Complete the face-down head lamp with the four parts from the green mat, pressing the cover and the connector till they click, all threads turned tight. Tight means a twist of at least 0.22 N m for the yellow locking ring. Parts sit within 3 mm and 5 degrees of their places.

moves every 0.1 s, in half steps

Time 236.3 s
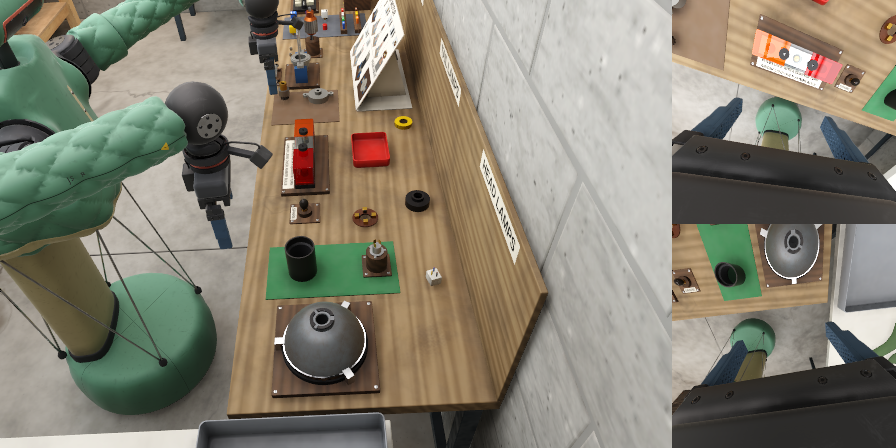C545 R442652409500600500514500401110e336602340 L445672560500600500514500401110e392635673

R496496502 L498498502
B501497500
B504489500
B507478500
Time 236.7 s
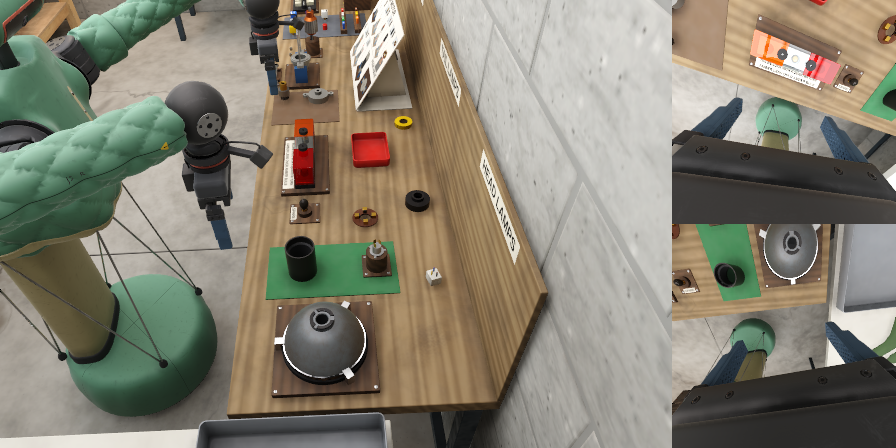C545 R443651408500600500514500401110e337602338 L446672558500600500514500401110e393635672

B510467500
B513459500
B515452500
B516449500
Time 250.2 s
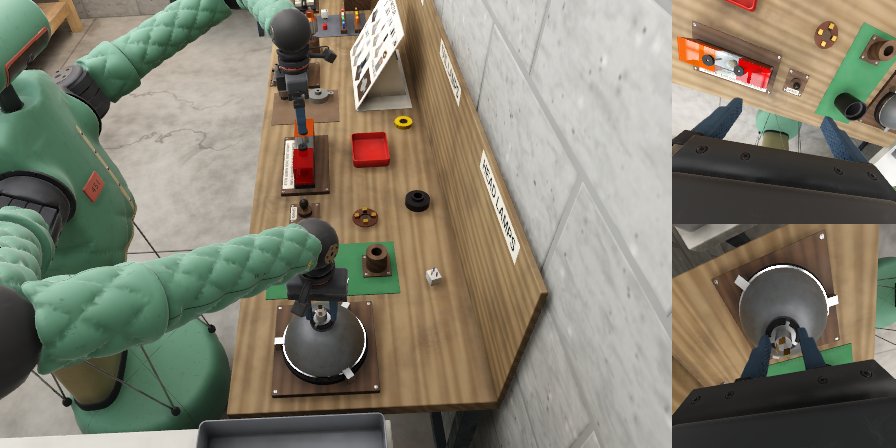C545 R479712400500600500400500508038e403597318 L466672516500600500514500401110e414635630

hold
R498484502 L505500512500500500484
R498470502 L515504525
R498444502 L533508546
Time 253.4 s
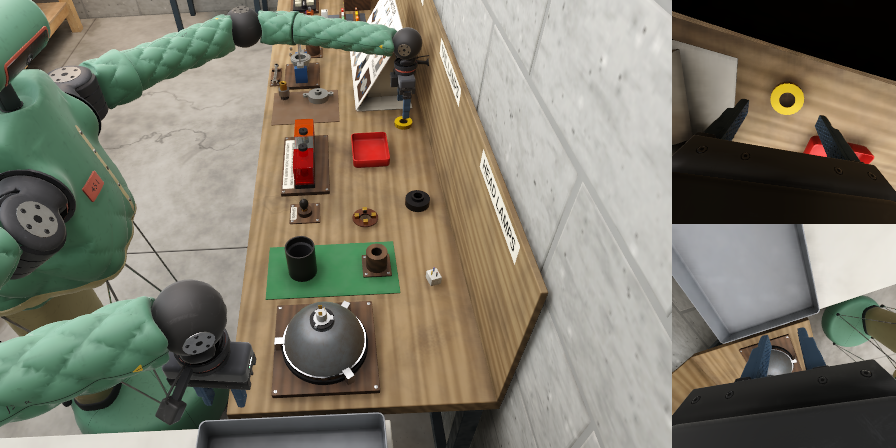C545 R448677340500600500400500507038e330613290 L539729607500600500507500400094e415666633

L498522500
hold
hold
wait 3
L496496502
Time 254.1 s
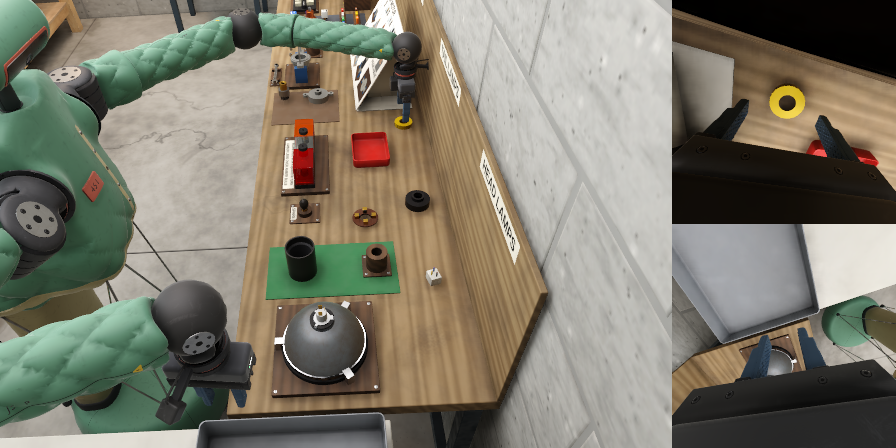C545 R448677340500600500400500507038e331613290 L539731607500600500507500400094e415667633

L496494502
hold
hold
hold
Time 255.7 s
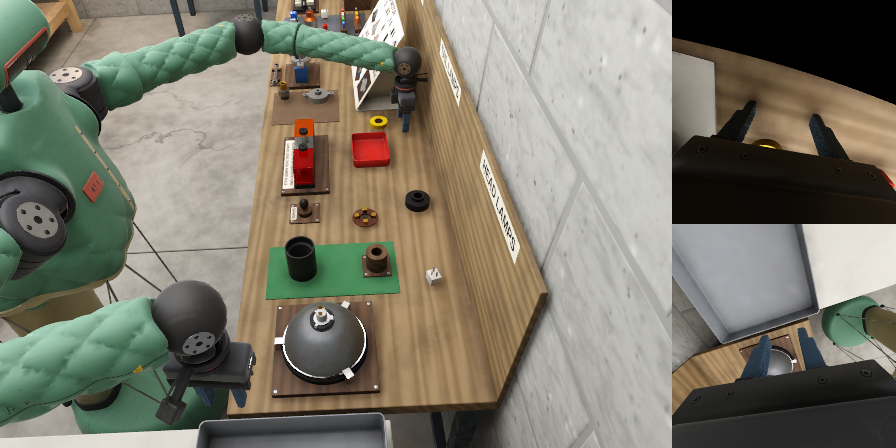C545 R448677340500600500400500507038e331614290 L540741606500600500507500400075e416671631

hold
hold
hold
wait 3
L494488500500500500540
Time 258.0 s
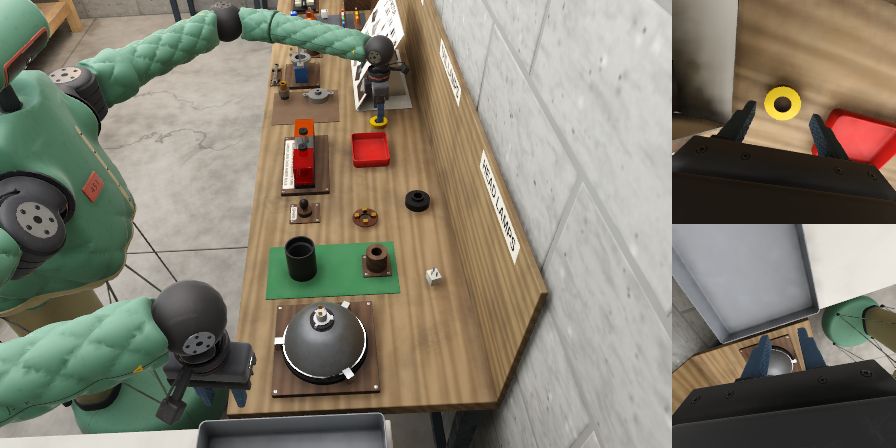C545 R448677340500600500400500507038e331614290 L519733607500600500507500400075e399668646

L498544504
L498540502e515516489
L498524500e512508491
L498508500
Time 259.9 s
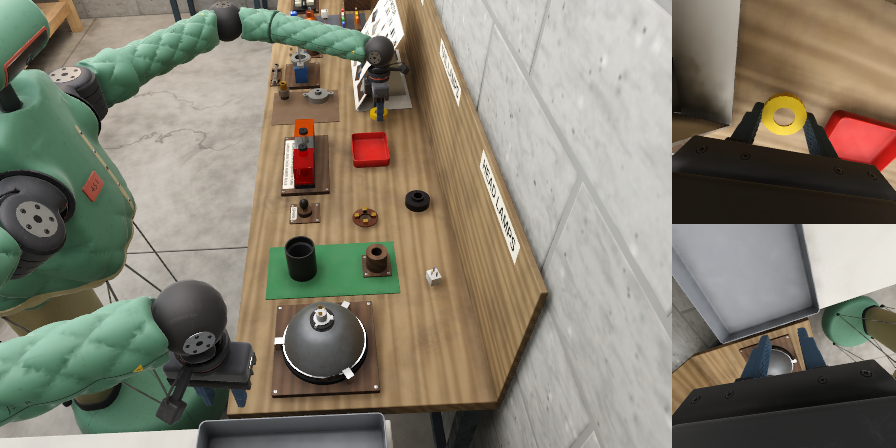C545 R448677340500600500400500507038e331613290 L519730607500600500509500400056e398666646

L496374492500478500500
L493368476500466500500e513450489
L488378459498456500500e519448485
L484394431498442500500
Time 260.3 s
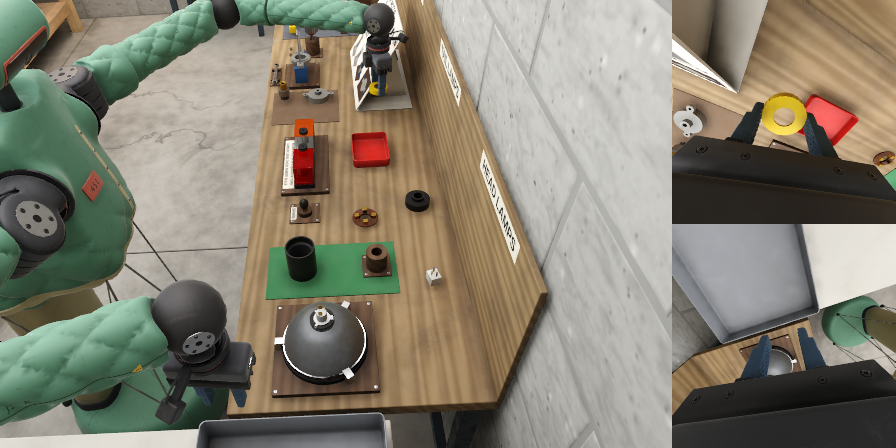C545 R448677340500600500400500507038e331613290 L518704602501600500531500405056e399655646

L479422407500432502500
L478452391500424502500
L475476381498420500500
L473492379498420500500
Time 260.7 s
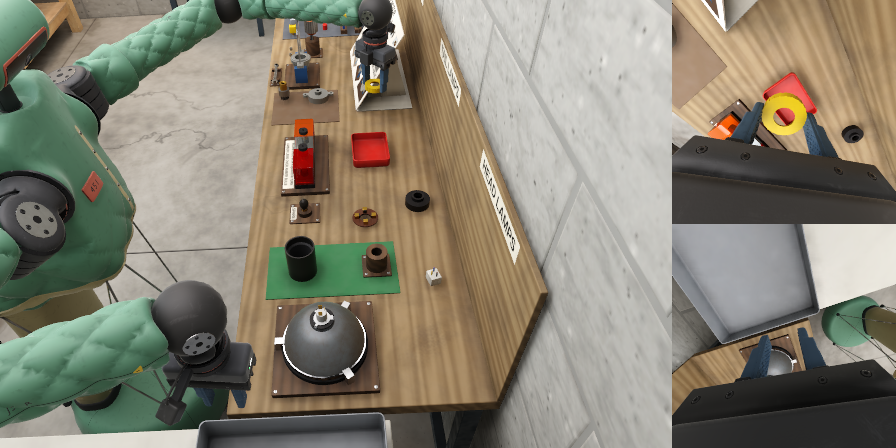C545 R448677340500600500400500507038e331614290 L515693583500600501570500428056e404651642

L473496381500420500500e542488464
L475498379500420500500e548486457
L473498379498420500500e546488457
L473496377498418500500
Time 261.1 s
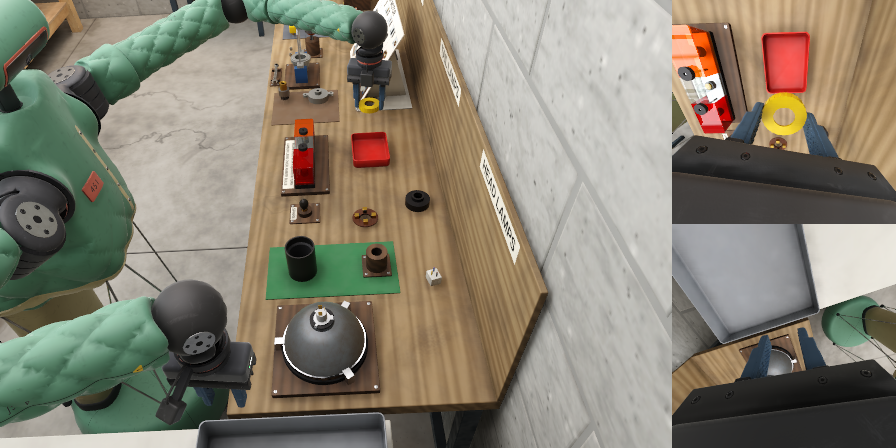C545 R448677340500600500400500507038e331613290 L509693554500600501599500485056e411647635

L475496379498418500500
L475498379500420500500
L473498379500420500500
L473498377500418500500
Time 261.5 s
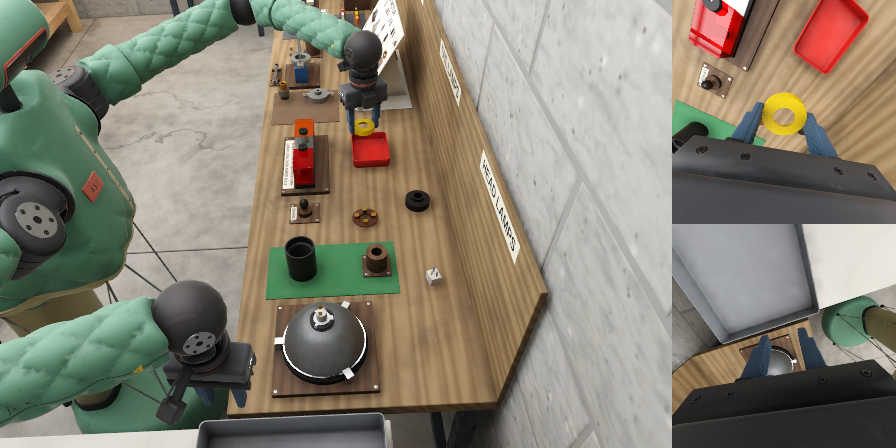C545 R448677340500600500400500507038e331613290 L504693529500600501591500542056e421645624

L473496379498418498500e554482429
L475496381498420498500
L473496375498418500500
L473498377500418500500
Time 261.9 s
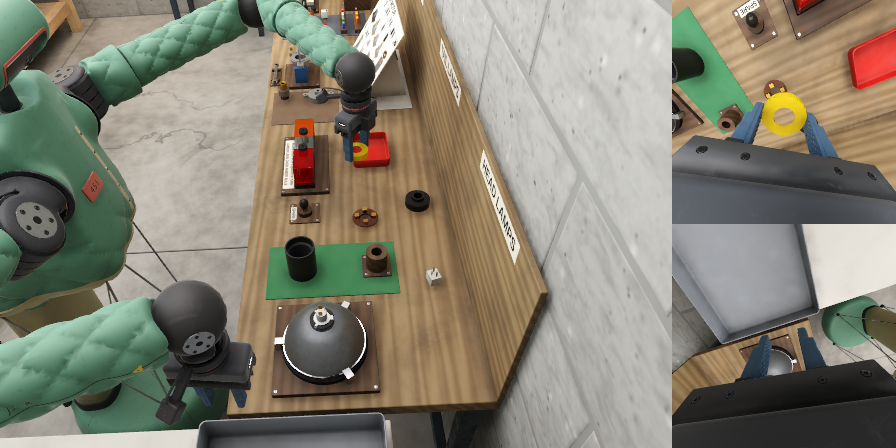C545 R448677340500600500400500507038e331613290 L499693503500600500553500585056e431641610

L473498377500418500500
L475496379500418500500e547480407
L475496379498418500500e545478401
L473496377498418498500
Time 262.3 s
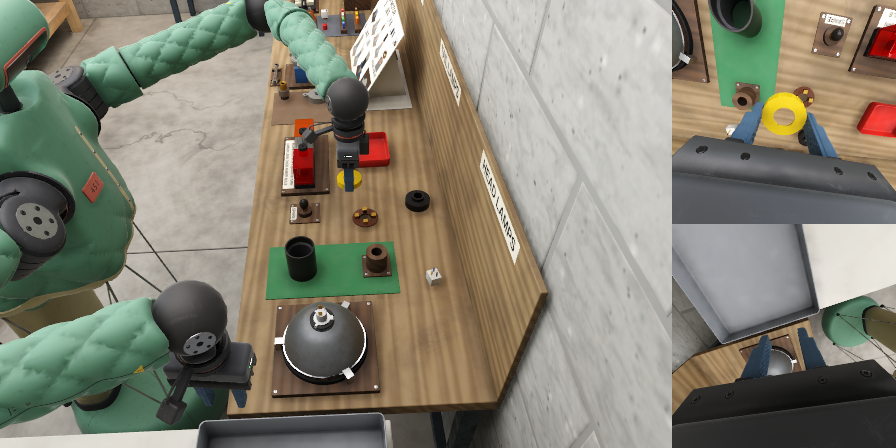C545 R448677340500600500400500507038e331613290 L494693478500600500497500600056e440636592

L473496377500418498500
L473496379500418500500
L473496379498418500500
L473496373498420500500
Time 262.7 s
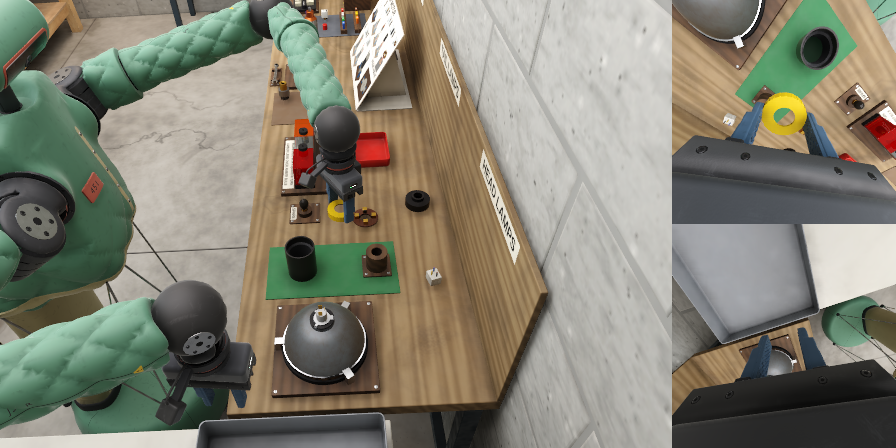C545 R448677340500600500400500507038e331613290 L489693452500600500442500582056e447631571

L473496373500428500500
L473498373500438500500
L473498375498450498500
L473496379498462498500
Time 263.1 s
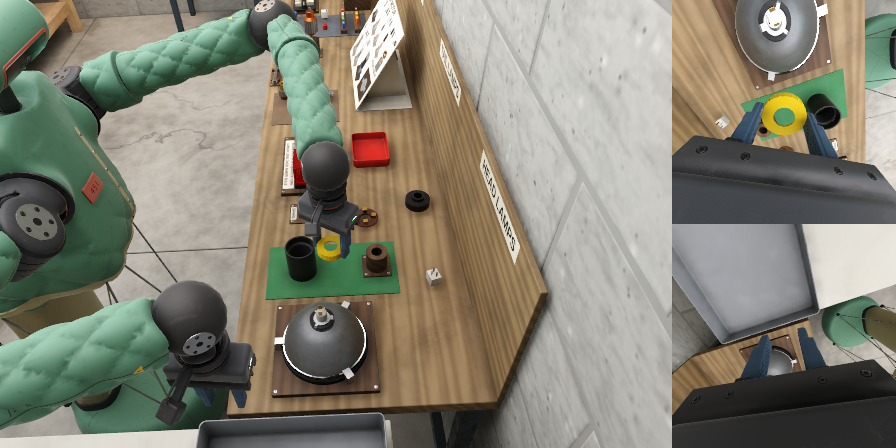C545 R448677340500600500400500507038e331613290 L484693425500600500412500548056e451627547

L476496387500474500500
L479500403500484500500
L482502423
L487504451
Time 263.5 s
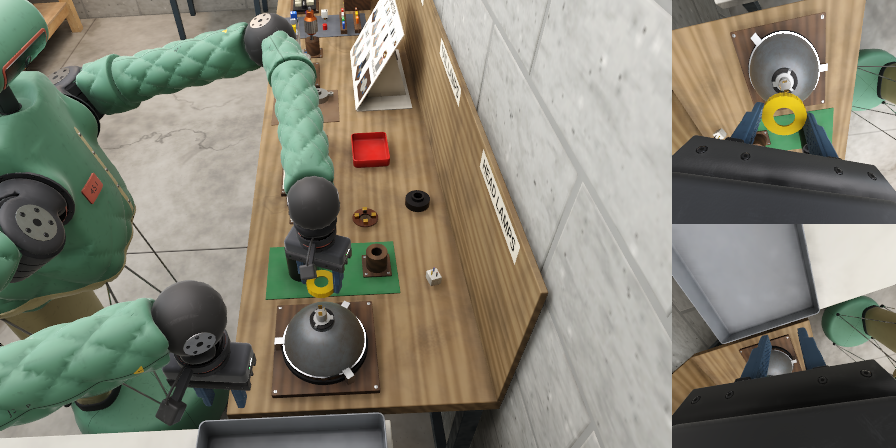C545 R448677340500600500400500507038e331613290 L481693405500600501407500536056e451627527

L493506474
L496504492
hold
hold
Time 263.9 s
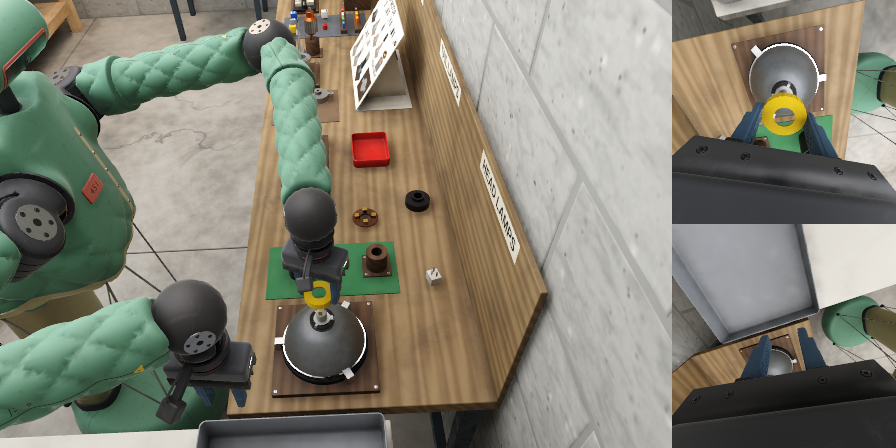C545 R448677340500600500400500507038e331613290 L479695400500600500407500536056e451628523

hold
hold
hold
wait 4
L498496504
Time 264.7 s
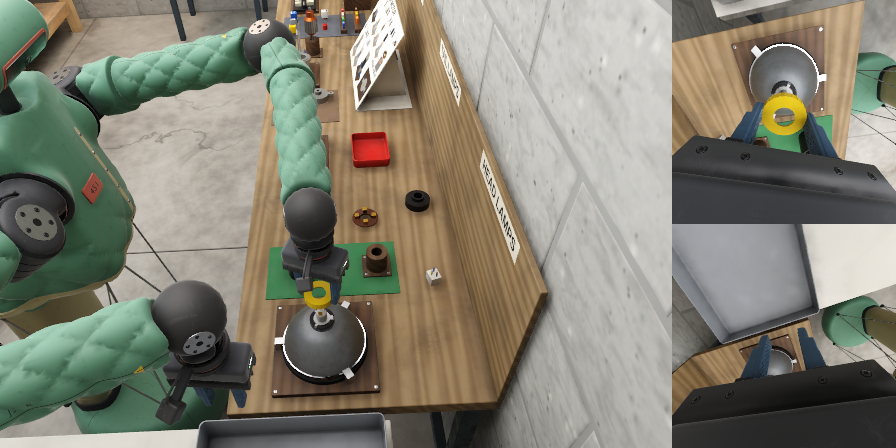C545 R448677340500600500400500507038e331613290 L479695400500600500407500536056e451628523

hold
hold
hold
L496504502
L496514502
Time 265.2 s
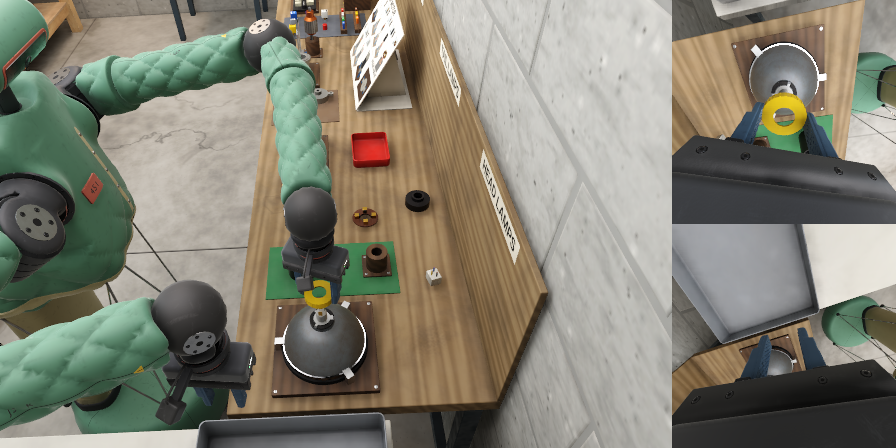C545 R448677340500600500400500507038e331613290 L480695400500600500407500536056e451628524

L498528504
L498538504
L498544504
L498548502
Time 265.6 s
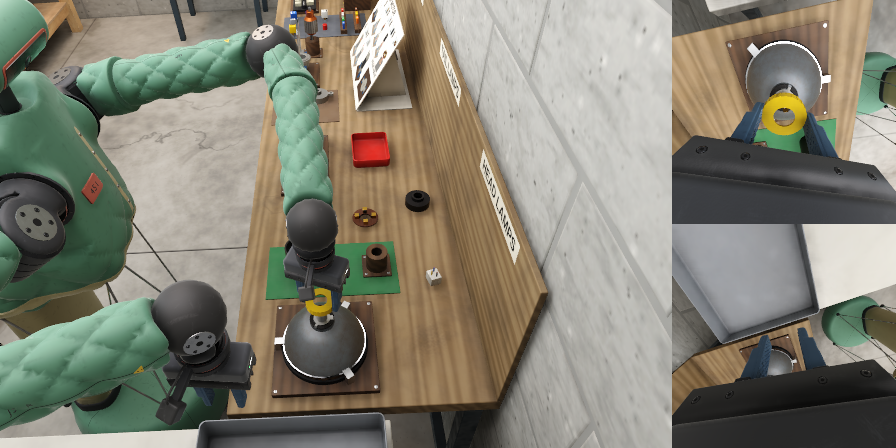C545 R448677340500600500400500507038e331613290 L480703401500600500407500536056e452632524

L498546502
L496540500
L498528502
L498522502
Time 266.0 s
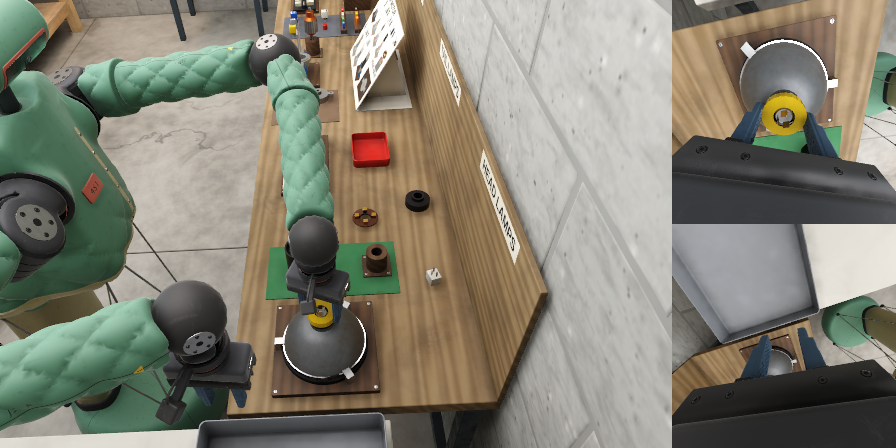C545 R448677340500600500400500507038e331613290 L480712400500600500407500536056e453636523

L498514502
L498512502
hold
hold
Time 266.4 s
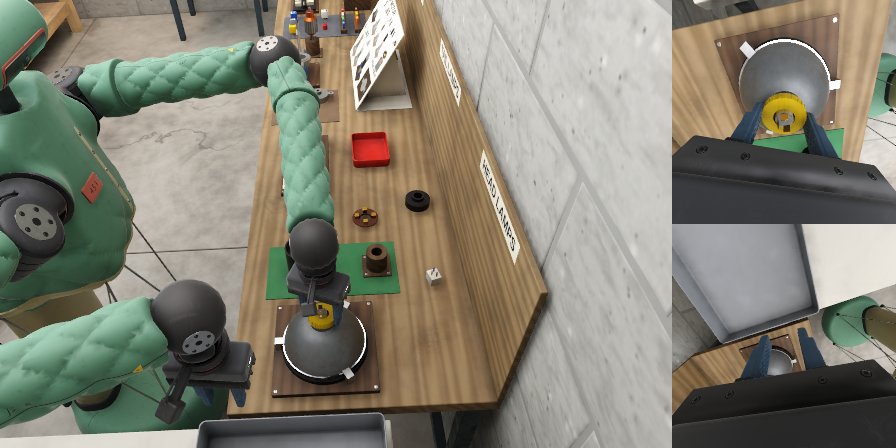C545 R447677340500600500400500507038e331613290 L480713401500600499407500536056e453637523

hold
L496506500
L496504500
hold
L496504498
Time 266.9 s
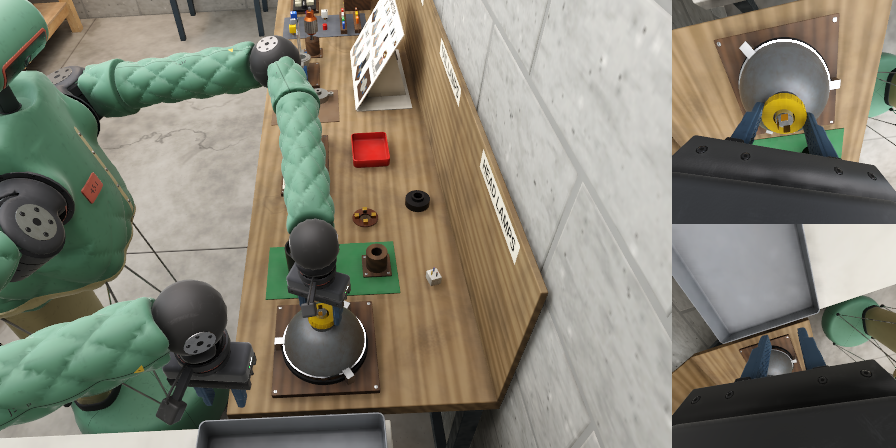C545 R448677340500600500400500507038e332614290 L480713400500600500407500536056e453637523

L496506498
hold
hold
hold
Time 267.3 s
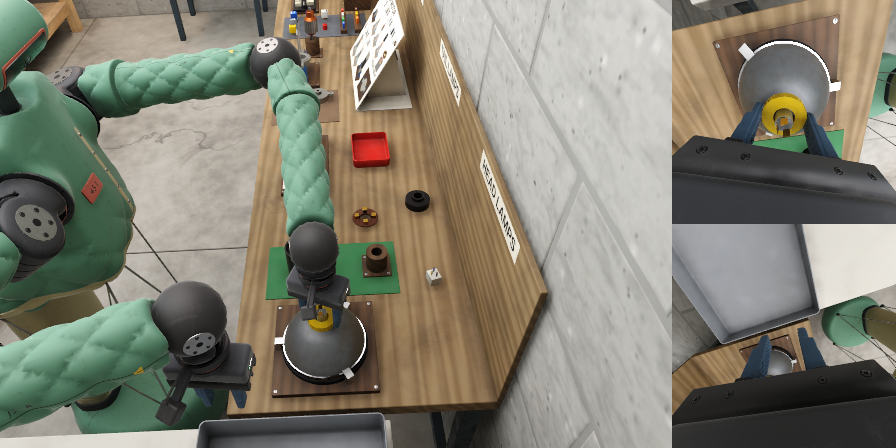C545 R448677340500600500400500507038e331614290 L479714400500600500407500536056e453638522

hold
hold
L498500502500542500500
L498500502500586500500
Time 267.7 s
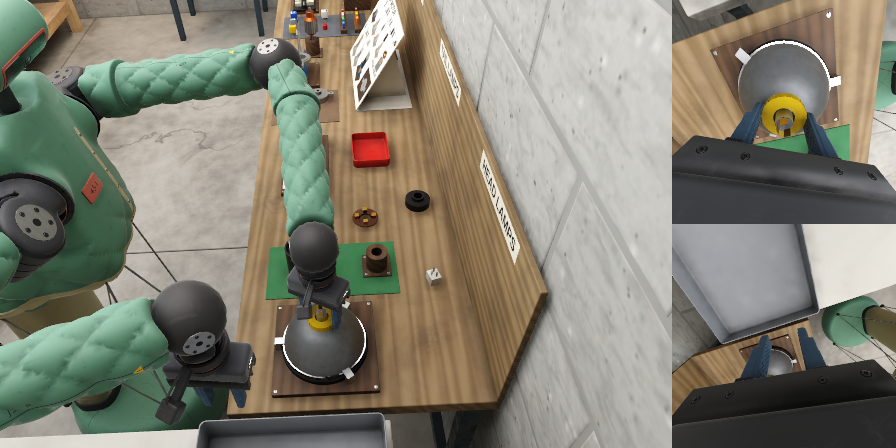C545 R448677340500600500400500507038e331613290 L479714400500600500415500553056e453638523

L498500502500610500500
L498500502500612500500
L498500502500610500500
L498500502500608500500
